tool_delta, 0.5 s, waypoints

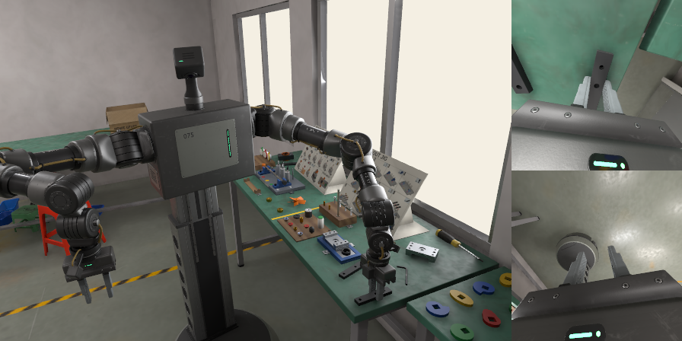R -443 593 726, 0 100 0, -94 0 -35, 41. L 327 796 906, 0 100 0, 36 -1 -93, 23. Base. Camera 810, -3 36 93, 100 7 0

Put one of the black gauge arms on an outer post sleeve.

R500500500 L509488352501500505477 B500500500
